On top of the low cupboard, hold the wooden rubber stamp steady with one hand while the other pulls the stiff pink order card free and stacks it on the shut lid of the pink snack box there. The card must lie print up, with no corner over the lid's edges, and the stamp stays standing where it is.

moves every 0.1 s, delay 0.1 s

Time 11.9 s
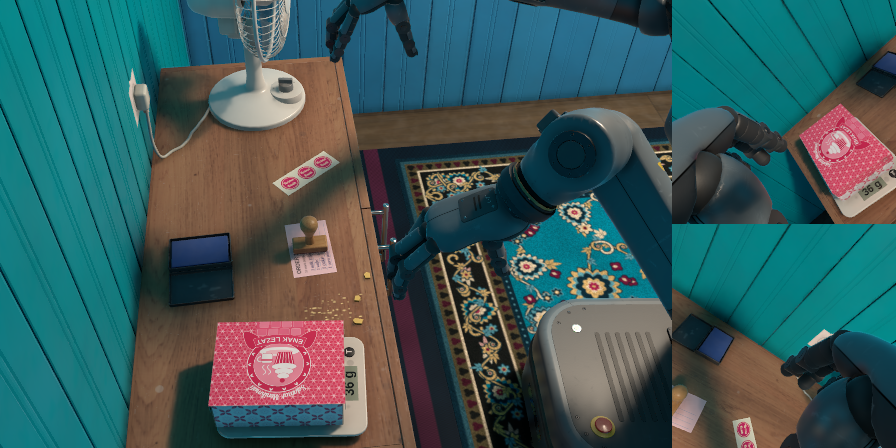C547 R511670499500600500400500500096t517487622i529606624m506607625r482607621e583674558 L529670390500600499600500500096t517513622i529394623m506393625r482393621e610675340

R500501500 L500501500
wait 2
Lt503498501i500498499
Lt530479502i501494497m500493499r500498499
Lt556449492i502478487m500482496r499488495
Lt556422472i504469480m500467487r498480491
Lt522411455i504470477m500468484r497469480
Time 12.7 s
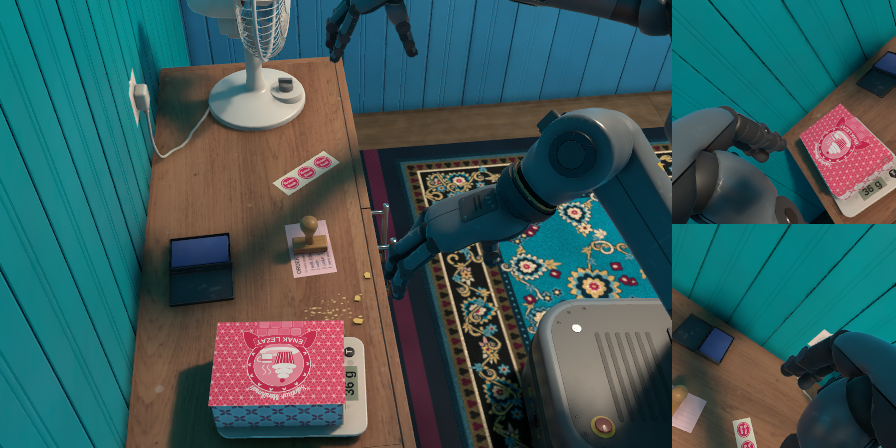C547 R511670499500600500400500500096t517487622i529606624m506607625r482607621e583674558 L529670389500600499600500500084t560483621i530384619m506381622r481386618e610675340

Lt488428459m500478487r498479485
Li501493493m500486489
Li501496495m500492492r499493493
Lt492495498i501495494
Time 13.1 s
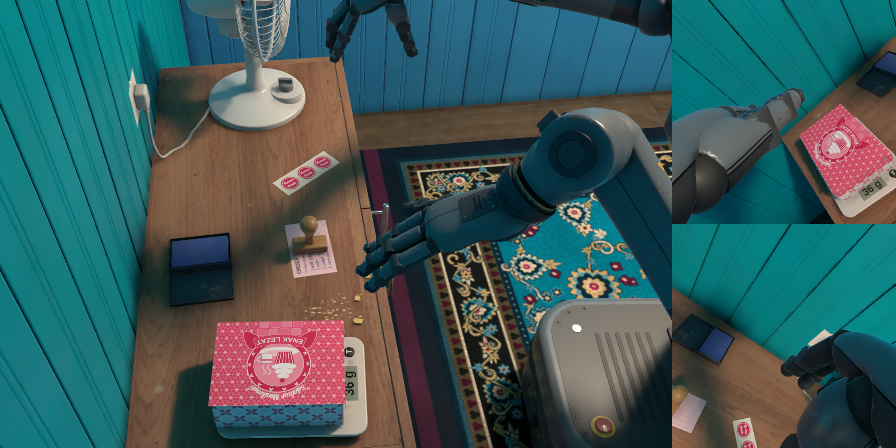C547 R511670499500600500400500500096t517487622i529606624m506607625r482607621e583674558 L529670389500600499600500500028t563400575i533362602m506350605r479361602e610675340

R500502500t500502501i500498501m500497500r500497500 L500502501
R498505499499499500500t500508502i499492501m500492500r501492500 L498506504499502500500t498499500m500501500
R496511498497499499500t500511501i499489501m500488500r501488500 L494513509497504501500m500501500
R491520496493498499500t500511501i499488500m500488500r501489500 L489524518495507501500i500500499m500501500
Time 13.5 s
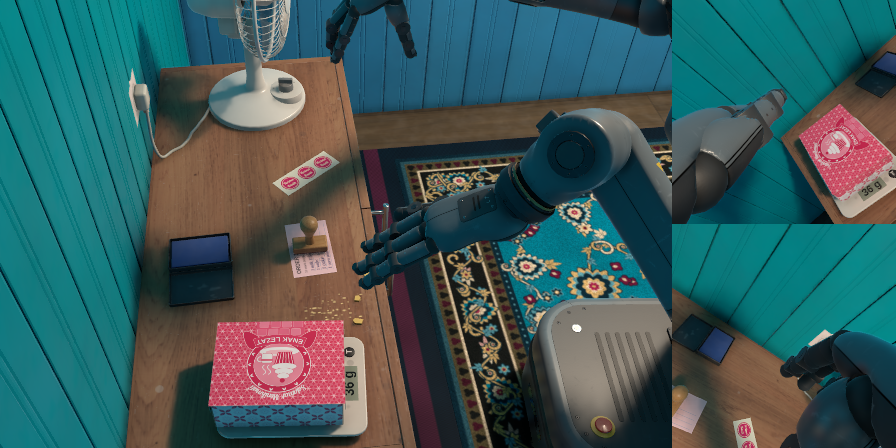C547 R511671498500600499400500499092t517492623i528600625m506602625r483601621e583676558 L528672391500600498600500498025t559397574i533360600m506351607r478356597e609676340

R487528494490496499500t500512500i499489500m500488500r501488500 L484532525493509501500m500495494
R483535492488495498500t500512500i499488500m500488500r501488500 L482538530491511502500
R481539491487495498500t500511500i499495500m500489500r501489500 L481540531491512502500i501496495
R482539490487495498500t500505500i500495500m500495500r500495500 L481540531491512502500
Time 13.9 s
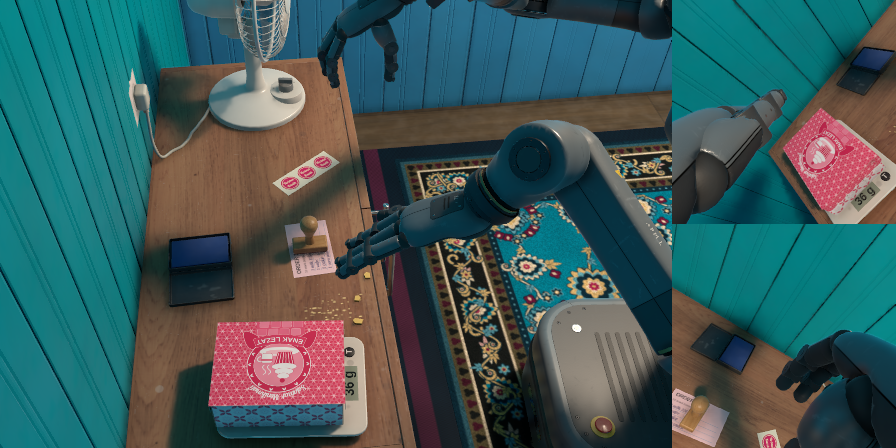C547 R504683495503599484400502493062t517507624i527585625m506586625r484586621e585685558 L521686401497599487599501483024t559397574i533362602m506351606r478356597e602680345

R482539490486494498500t500504500i500496500m500497500r500497500 L481541531491512502500
R482540491486494498500i500497500 L481541531491512502500
R481540491486495498500t500510499i500494499m500496499 L481541531490513502500m500501500
R481540490486495498500t500501500i500499500m500499500 L481541531490513503500m500497496
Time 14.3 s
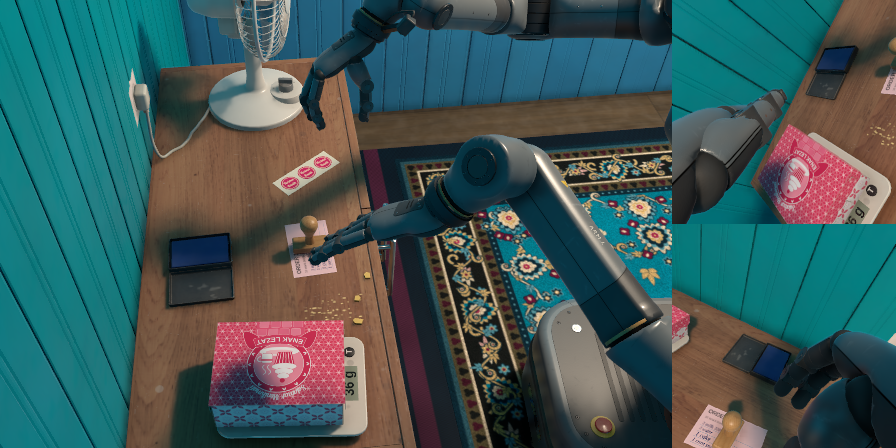C547 R496700490509593464401503483053t517512624i527581625m506582625r484582621e587695554 L513703414491596474594499465025t559397574i533360600m506350606r478356597e593686353

R482540490487495499500 L481541531491512503500m500496495
R482540491487495499500 L482541531492512502500
R482538491487495498500 L482540530492512502500
R483536491488496498500 L482539529492512502500
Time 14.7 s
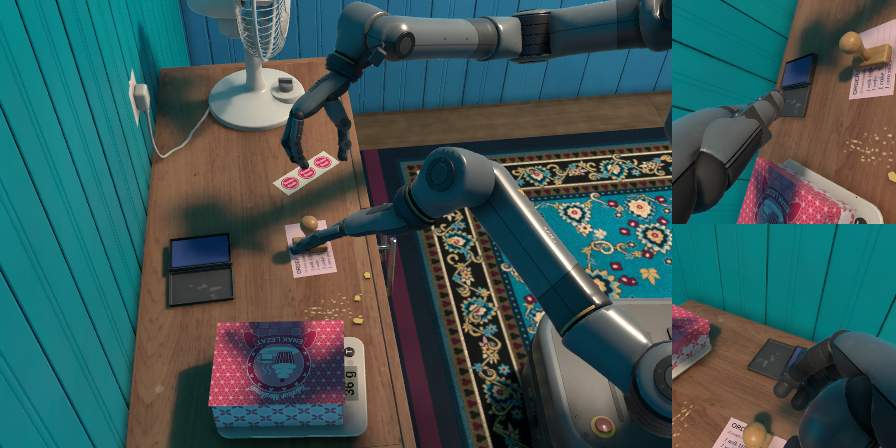C547 R488717485516583447403502475051t517513624i527580625m506581625r484581621e586702547 L504720428483591463586495449025t559397574i533360600m506350606r478356597e586692364

R485531492490497499500 L483536526492511502500m500501500
R490522494492497499500 L488527519494508502500m500497496
R494514496495498500500 L493517512497505501500
R497507498 L497508505
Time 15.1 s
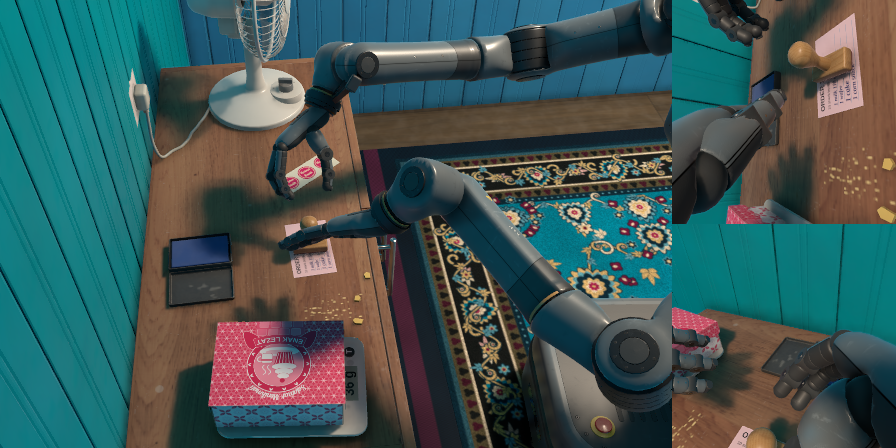C547 R483728481521575437405500469051t517513624i527581625m506581625r484581621e583703539 L497733437475586456578491438025t559397574i533360600m506352607r478356597e582695373

L499503501
hold
hold
Lm500501500
Lm500497496
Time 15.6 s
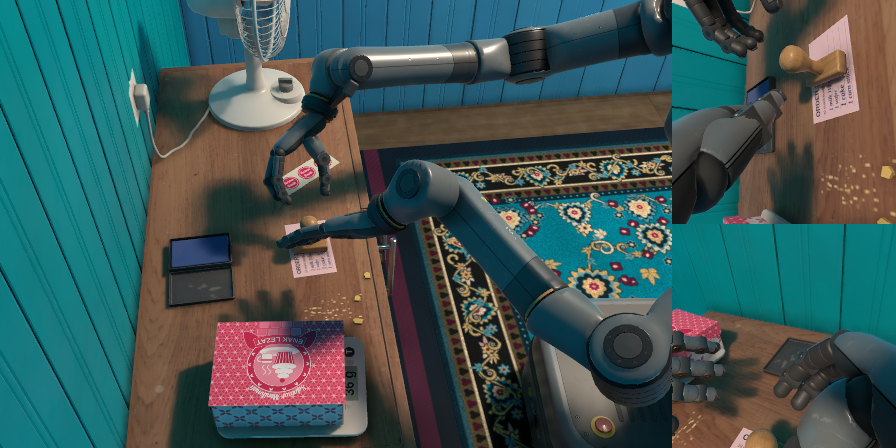C547 R482729481520574436405500469051t517513624i527581625m506581625r484581621e583703539 L497734438475586456577491437025t558397574i533360600m506350606r478356597e582696373

L500502499m500496495
hold
hold
hold
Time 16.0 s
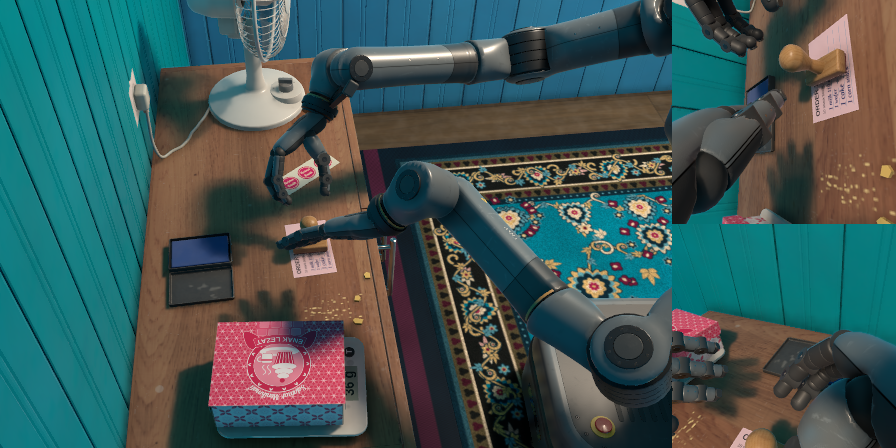C547 R482729481520574436405500469051t517513624i527581625m506581625r484581621e583703539 L497735438475586456577491437025t558397574i533360600m506350606r478356597e582696373

hold
R501505498t500502500i500498500m500498500r500498500 L498503501m500501500
R502510496i500499500m500499500r500496500 L496507502m500497496
R502514493t500506500i500496500m500498500 L493512505
R502516491t499500500i500499500m500499500 L490517507
R502518491500500499500t500504500i500497500m500498500 L487522508499500501500
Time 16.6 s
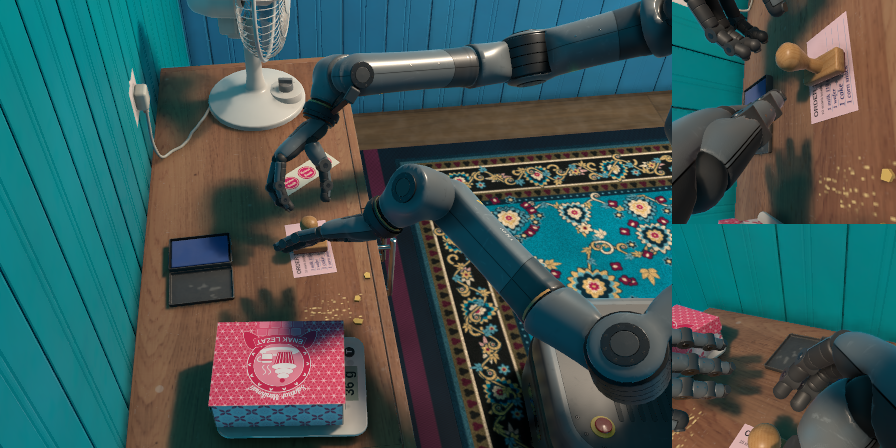C547 R483733479520574436405500469046t517516624i526578625m506579625r485578621e584705538 L494738439475586456577491437025t558397574i533360600m506351606r478356597e581697376

R502518491t500500499i500499500m500498500 L485524509
R502514492t500504500i500498500m500499500 L488522508
R502511495t500502500i500497500m500497500r500497500 L492518506
Rt500507500i499492500m500492500r501491500 L495513503
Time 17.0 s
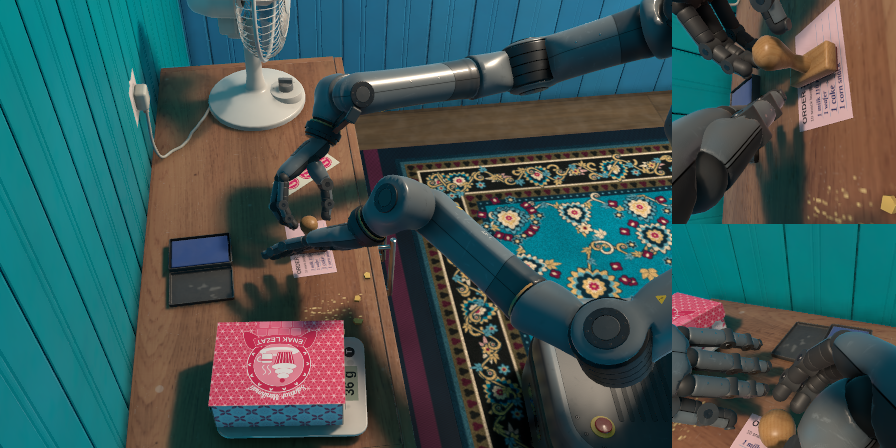C547 R484740475521574436405501469042t517518623i526576625m506578625r485578621e584707535 L489747443475586455577491438025t558397574i533360600m506350606r478356597e580700384

R500502499t500511500i499488500m500488500r501488500 L497510501
Rt500511500i499489500m500488500r501488500 L498509501e499498500
Rt500502499i500498499m500499499r500495500 L499509501
Rt501506498i500497498m500501499r500497500 L499508500
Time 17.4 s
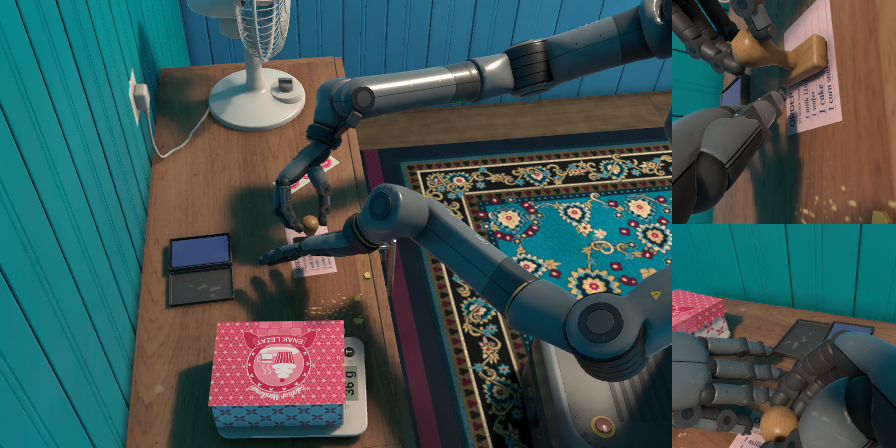C547 R484740475521574436405501469025t517526624i525567625m506567625r486565621e584707535 L487752444474586456577491437025t558397574i533360600m506350606r478356597e579700385

Rt501512497i500494498m500500499 L500509500
Rm500498499 L500508500
Ri499492498m500496499 L500508500
R500500500t501510498i499491498m500495499r500498500 L500508500
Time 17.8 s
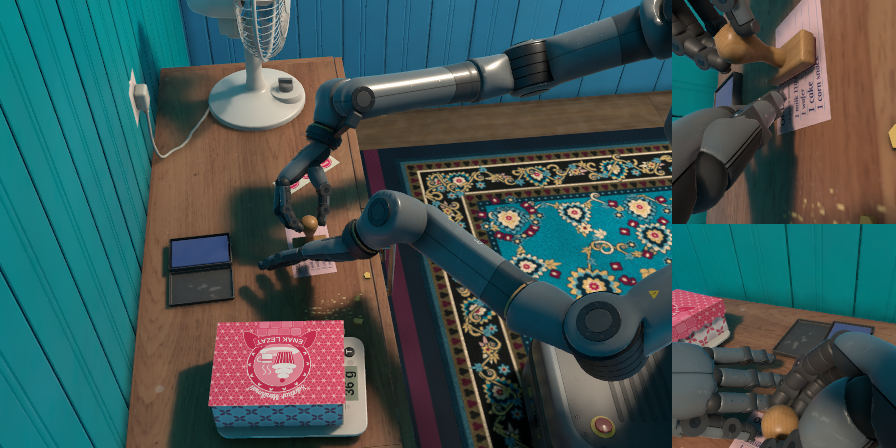C547 R484740475521574436405501469024t517528623i525568625m506569624r486563621e584707535 L487755444474586456577491437025t558397574i533360600m506350606r478356597e580702386

R500499500 L500507500
R500499500t502511497 L501505500
Li500497496
hold
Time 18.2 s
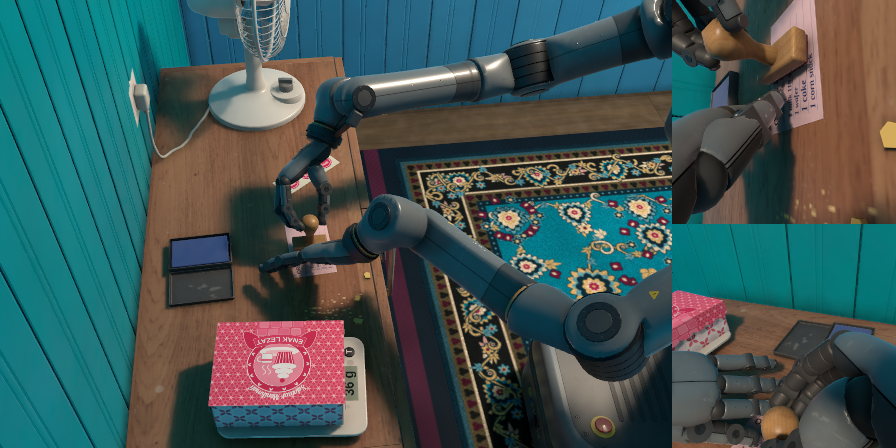C547 R484740475521574436405500469023t516527623i525567625m506567624r486562621e584707535 L487756444473586456578492437026t558397574i533359599m506350606r478356597e580702386

Li500497496
Li500497495
L503504501i500497495
L507503501i500498495
L513503502i500498495
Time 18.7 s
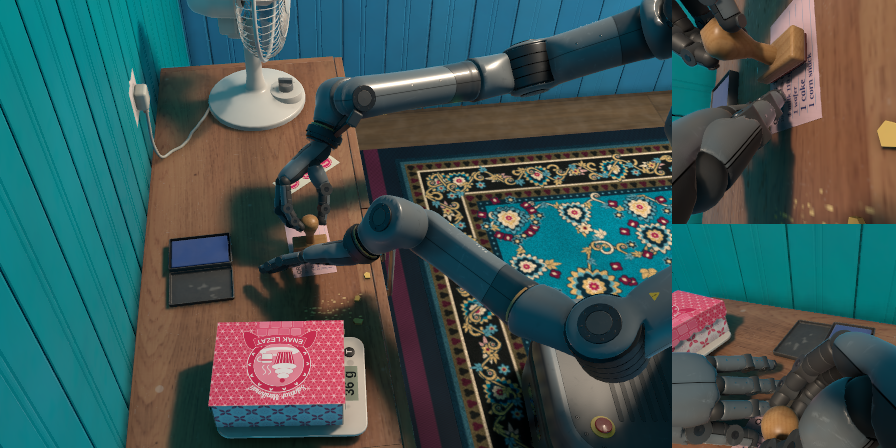C547 R484740475521574436405501469023t517527623i525567625m506567624r486561621e584707535 L488756443474586456578492438026t558397574i533358598m506350606r478356597e581703385

L518502503499501499500i500499496m500501500
L519501502i500498496m500497496
L519501503i500500499m500496495
L519501503i500499501
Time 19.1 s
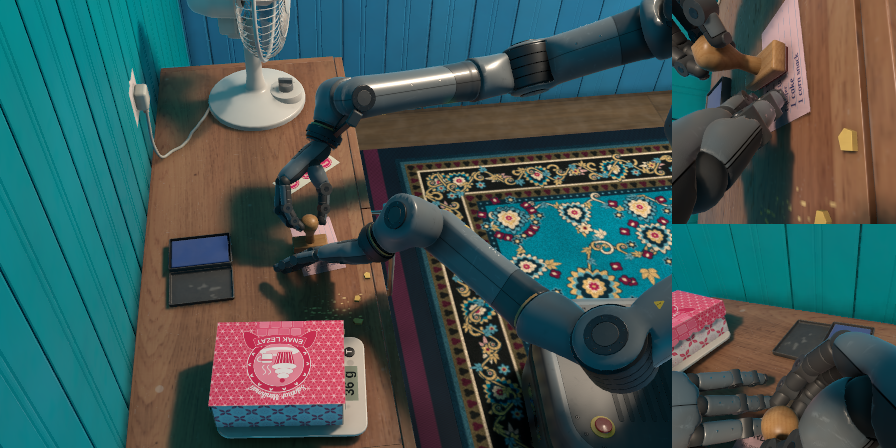C547 R484740475521574436405501469023t517527623i525567625m506567624r486561621e584707535 L496757445474586456577491437027t558397574i534355592m506352607r478356597e583705381

L519501502i500499501
L519501502i500501502
L518501502i500503505
L514501502i500502502m500501500
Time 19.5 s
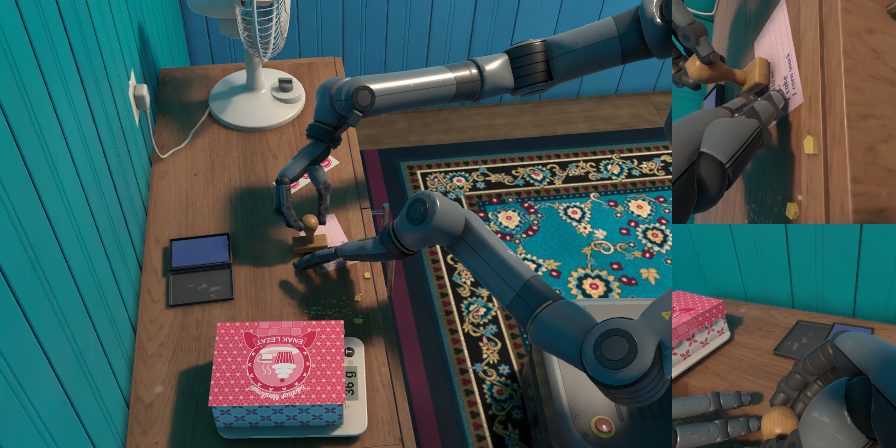C547 R484740475521574436405501469023t517527623i525567625m506567624r486561621e584707535 L504757446474586456577491437028t558397574i534355593m506350606r478356597e586707378

L509501501i500502503m500497496
L505502501m500496495
Li500502502
Li500501500
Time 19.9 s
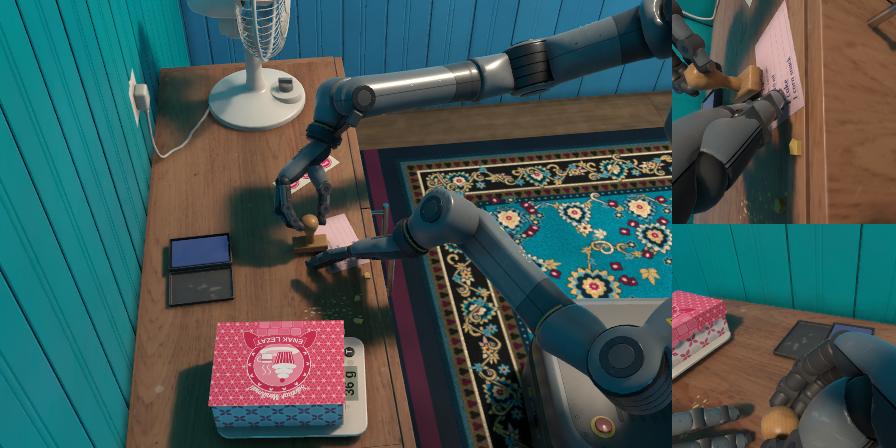C547 R484740475521574436405501469023t517527623i525567625m506567624r486561621e584707535 L507757446474586456577492437027t558397574i533357597m506351606r478356597e587707377

Li500501501
L500502499i500500499m500501500
L500498499i500500499m500497496e497493498
L499494499i500500499
L494493496i500499498
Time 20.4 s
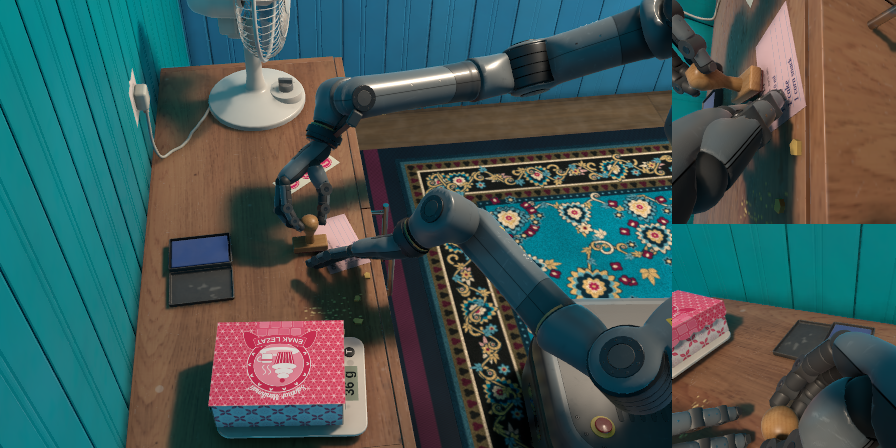C547 R484740475521574436405501469023t517527623i525567625m506567624r486561621e584707535 L507756446474586456577491437025t558397574i533359599m506352607r478356597e586706377

L490494493500500499500i500497496
L489500493
L491507494m500501500
L495511497m500497496
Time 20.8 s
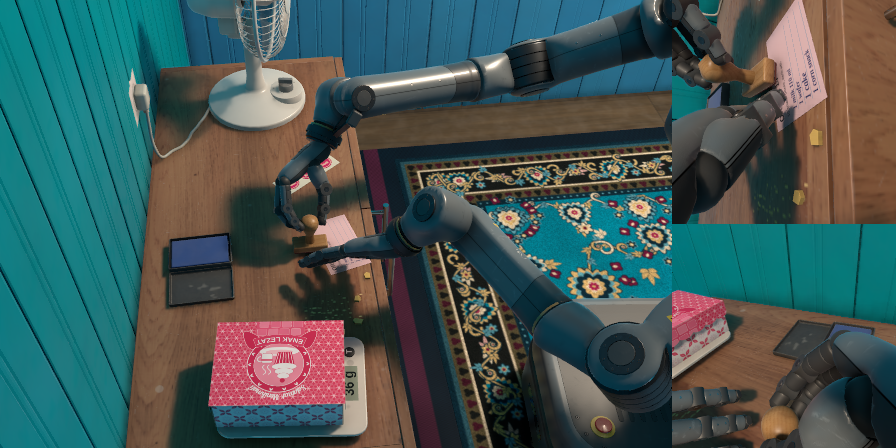C547 R484740475521574436405501469023t517527623i525567625m506567624r486561621e584707535 L503754443475586456577490437026t558397574i533359599m506350606r478356597e586705376

L499510499m500496495
L500507500i500498497
hold
Li500498497
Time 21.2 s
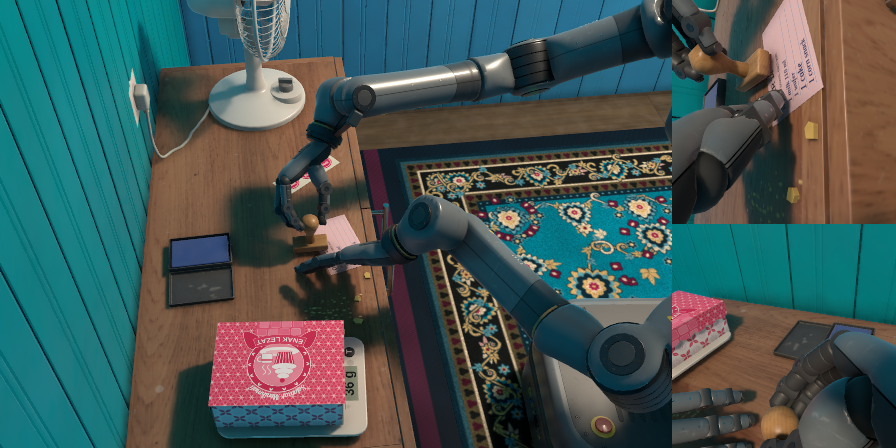C547 R484740475521574436405500469023t517527623i525567625m506567624r486561621e584707535 L503757443474586457577492437026t558397574i533359599m506350606r478356597e586706377

Lm500501500
L501504500i500498496m500497496
R499501500 L503504500i500498496
L505503501i500498496
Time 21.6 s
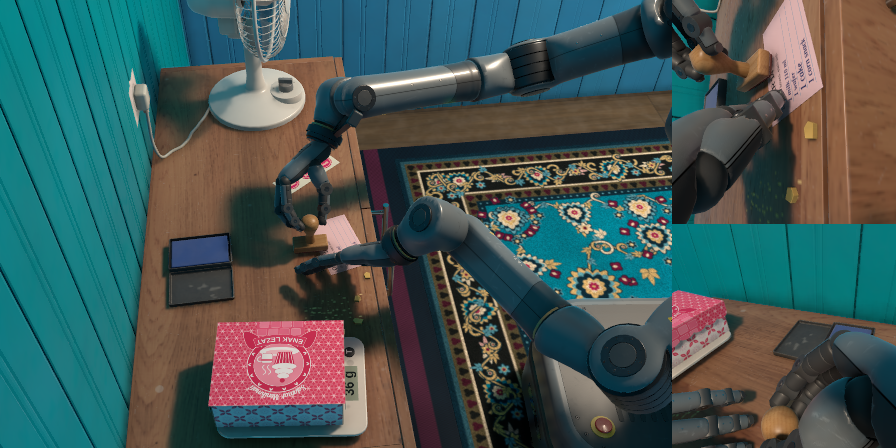C547 R484740475521574436405501469023t517527623i525567625m506567624r486561621e584707535 L503757443474586457577492437025t558397574i533358598m506352607r478356597e587706376

L509503503i500498495
L514503505
L516502505i500498495
L515502503499501499500i500498496m500501500
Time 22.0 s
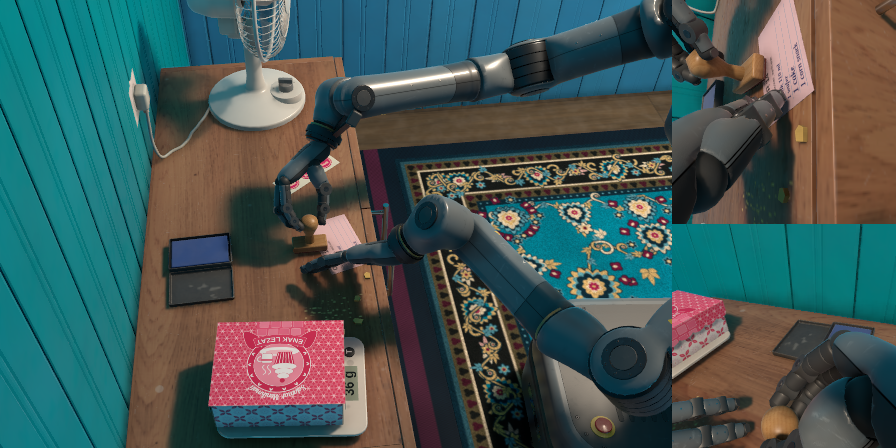C547 R484740475521574436405501469023t517527623i525567625m506567624r486561621e584707535 L507757444474586457577491437027t558397574i534356594m506350606r478356597e588707375

R500501500 L514501504i500498495m500497496
L513501504i500502504m500496495
L510501503
L507501502i500503506
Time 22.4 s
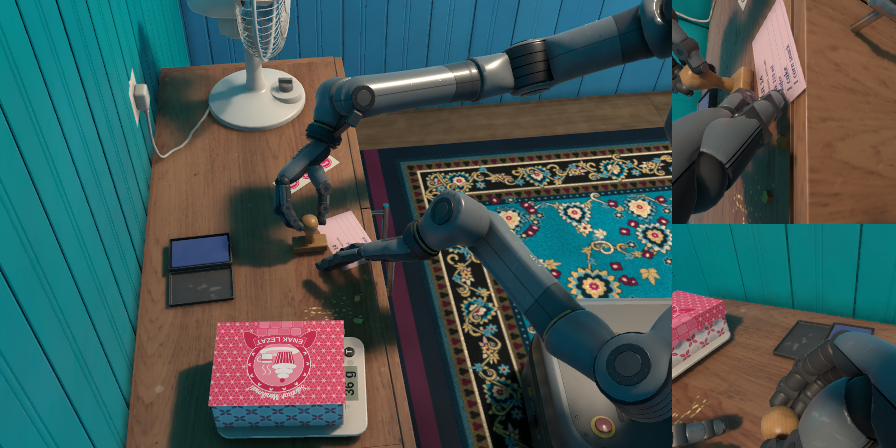C547 R484740475521574436405501469023t517527623i525567625m506567624r486561621e584707535 L513757446474586456577491437028t558397574i534355591m506351606r478356597e589708374

hold
hold
Lm500501500
Li500502503m500497496
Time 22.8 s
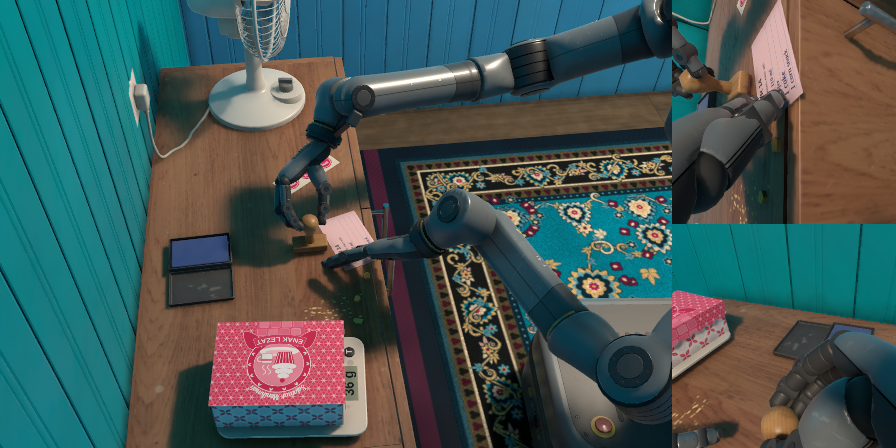C547 R484740475521574436405501469023t517527623i525567625m506567624r486561621e584707535 L514757446474586456577491437028t558397574i534356594m506350606r478356597e590708374

L501502500
L504502500i500503504
L507502501i499504505
L511502502
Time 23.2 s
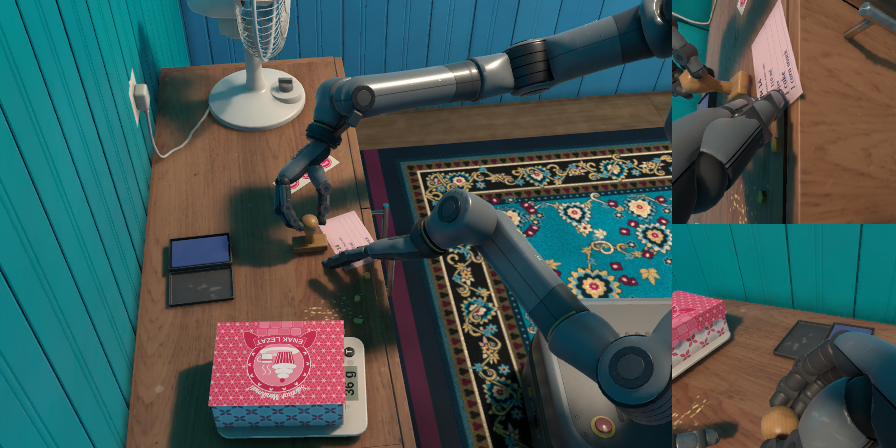C547 R484740475521574436405501469023t517527623i525567625m506567624r486561621e584707535 L515757446474586457577491437027t558397574i533356595m506351606r478356597e590709374

Rt503511497m500495498 L513502502e500498497
L511500502
L506497501m500501500
L503492501m500497496
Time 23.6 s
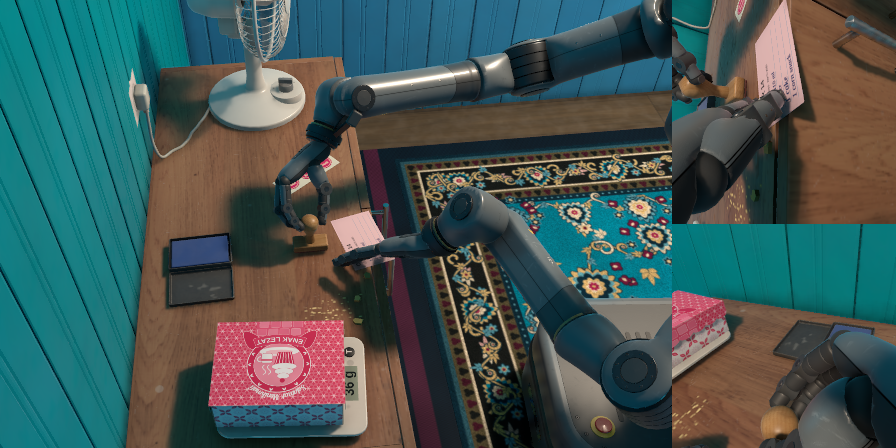C547 R484740475521574436405501469023t518527623i525567625m506567624r486561621e584707535 L519756447474586457577491437026t558397574i533358598m506350606r478356597e591708372

L501487500m500496495
L500488500i500499498
L500492500i500498498
L499496500
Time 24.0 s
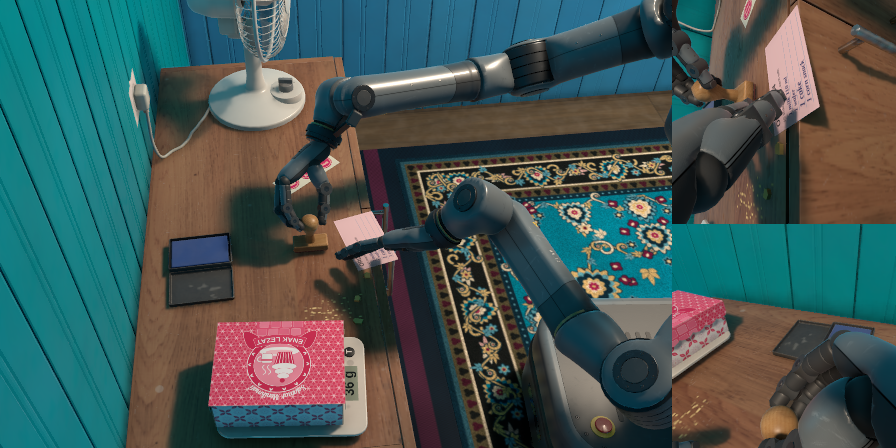C547 R484740475521574436405501469023t518527623i525567625m506567624r486561621e584707535 L520751447475586456577491437026t558397574i533359598m506350606r478356597e590707372

Li500499499m500501500
Lm500497496
Lm500496495
Rt501512497
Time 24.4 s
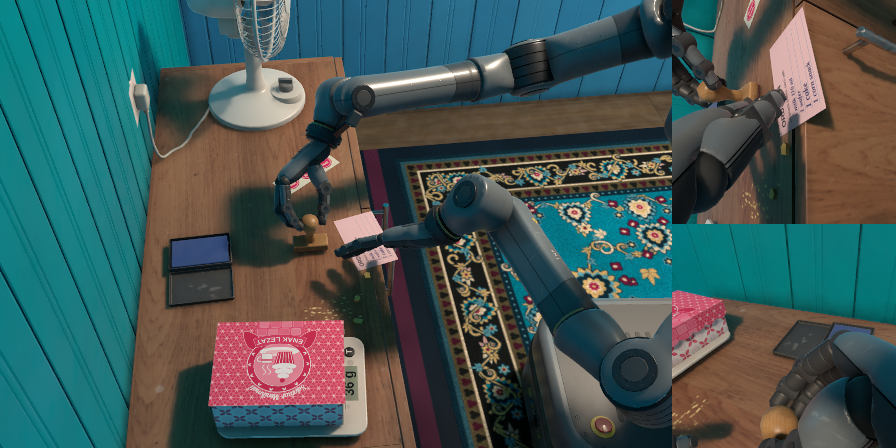C547 R484740475521574436405501469023t518527623i525567625m506567624r486561621e584707535 L520751447475586456577490437026t558397574i533358597m506352607r478356597e590707372

Lt512507502i500502501m500497496
Lt527535517i499506505m500502500r500502501
Lt520573535i499509508m500508502r501506504
Lt484603539i499510507m500518503r501507504
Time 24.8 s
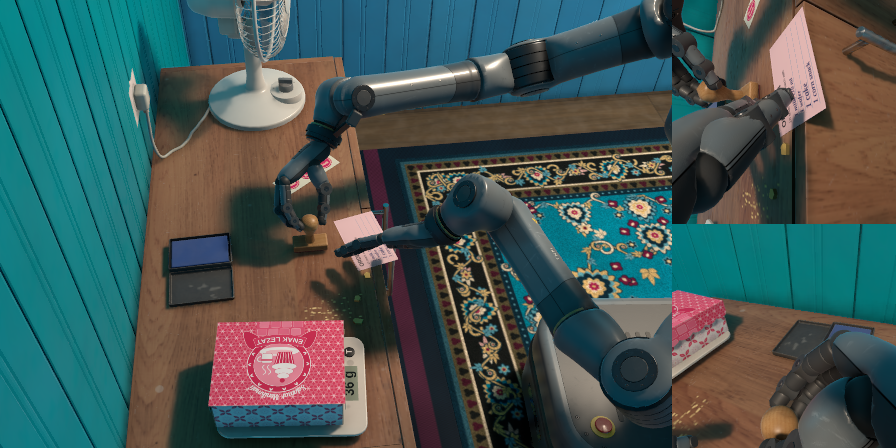C547 R484740475521574436405501469023t517527623i525567625m506567624r486561621e584707535 L520751447475586456577490437041t577414582i533362600m506352607r478358598e590707372

Lt437608519i499507505m500515500r501507504
Lt438574501
Lt461539489r500504501
Lt486514490r500504501
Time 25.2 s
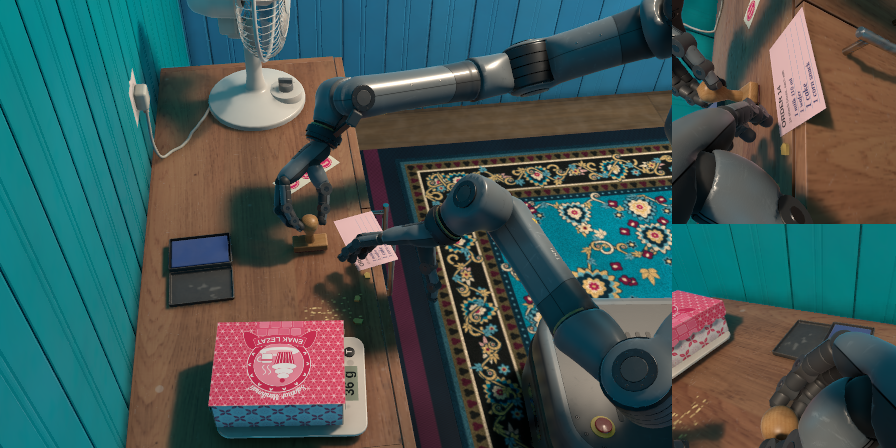C547 R484740475521574436405501469023t517527623i525567625m506567624r486561621e584707535 L520751447475586456577490437096t526529614i532370606m506369608r479366603e590707372

Lt494503497i500501501m500501501r501505503
L501501500501500500500t496492507i499507506m500507506r501509507
R500502500 L502501501503502501500t498483511i499512510m500512510r501512510
R500503500 L502501503507504502500t500485509i498513510m500513510r501512509
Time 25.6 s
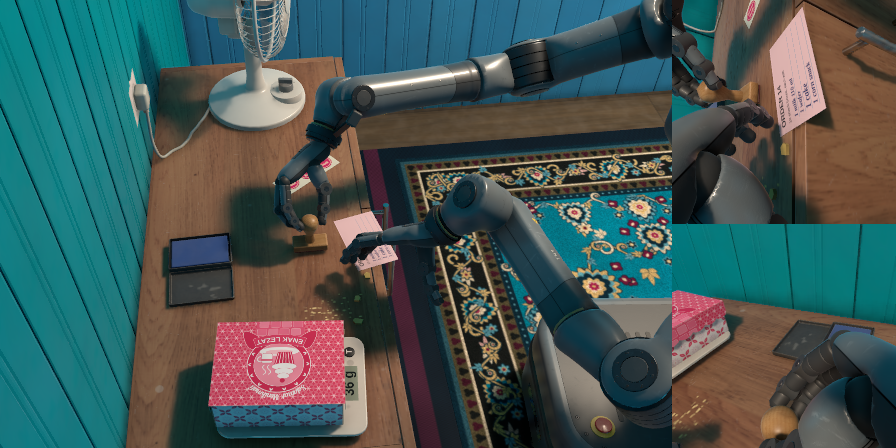C547 R484740475521574436405501469023t517527623i525567625m506567624r486561621e584707535 L520751447474587457577491436096t517530614i531374610m506373611r480374608e590707371

R500503499 L503502504511505503500t500490505i498513509m500513509r501512508
L504503505514506503500t500495502i498514508m500513508r501512508
R500501500 L505503505515508503500t500495502i499513507m500513506r501511506
L504503505516508504500t500491503i499513504m500513503r501512503
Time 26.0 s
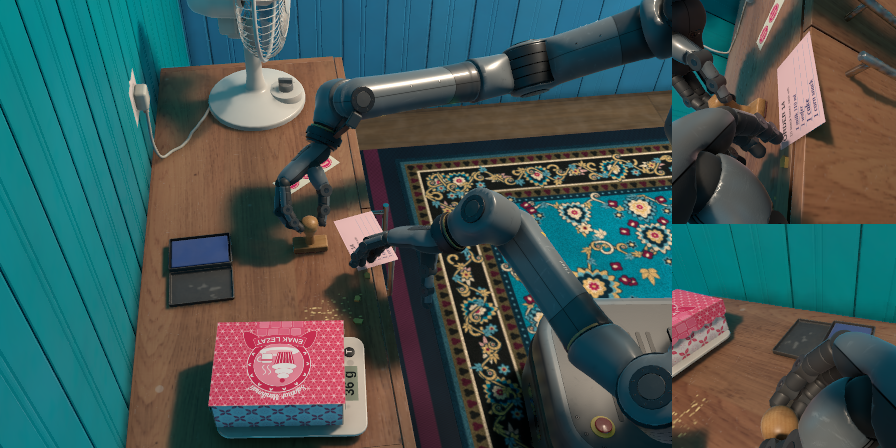C547 R484741475521574436405501469023t517527623i525567625m506567624r486561621e584707535 L521751450468591475571506430096t517518620i529390622m506389623r482389619e597709365

L505503506516507504500t500499500i499511502m500513501r501512501
Rt500511497i500493498 L505503505516507504500t500499501i499509501m500511500r501511500
L504504505516508504500t500496502i499510500m500511500r501513500
L504504505515507505500t500490502i499512500m500511500r501513500
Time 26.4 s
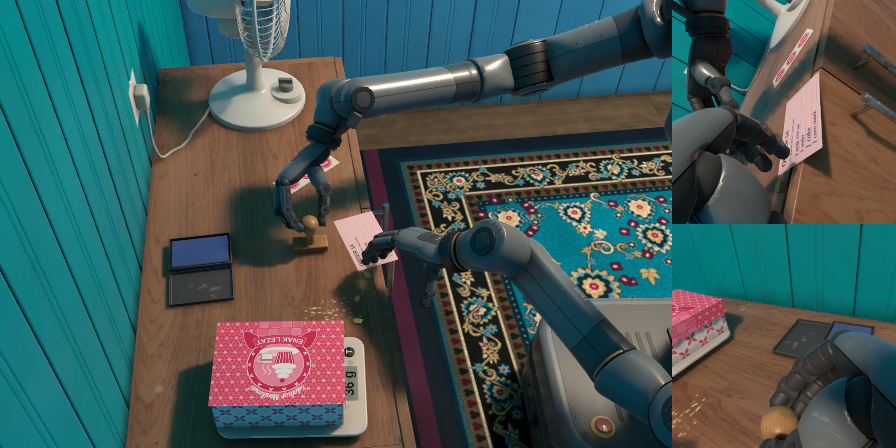C547 R484741475521574436405501469023t517527623i525567624m506567624r486561621e584707535 L523752454461592502561527426093t517514621i528404625m506405625r483404621e606712359

L505505506515507506500t500489502i499511500m500512500r501513500
L505504507516506506500t500491501i499512500m500512500r501512500
L505505507516505507500t500489500i499512500m500512500r501512500
L505505507515505508500t500489500i499511500m500512500r501512500
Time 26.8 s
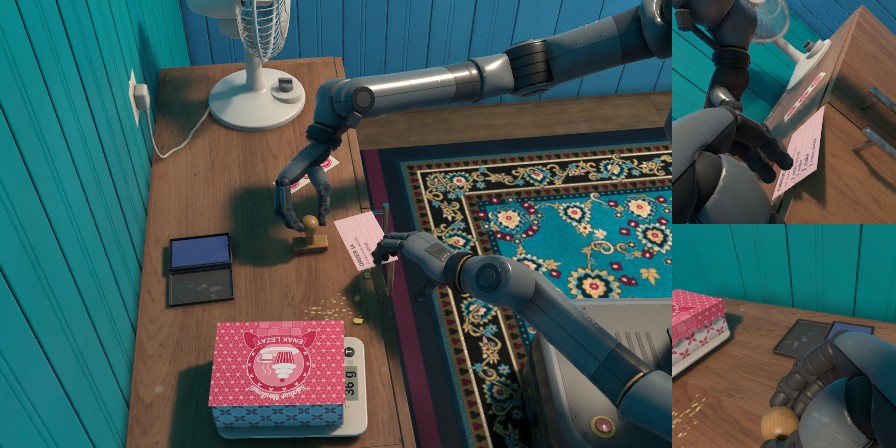C547 R484741475521574436405501469023t516527623i525567624m506567624r486561621e584707535 L525753457455585527551549429066t517501624i527419625m506419625r484420621e618720361

L505505507515504509500t499490500i499511500m500511500r501510500
L505506507515503510500t499489500i499506500m500506500r500505500
L506506507515503510500t500489500i500504500m500504500r500503500
L505506508514503510500t500489500
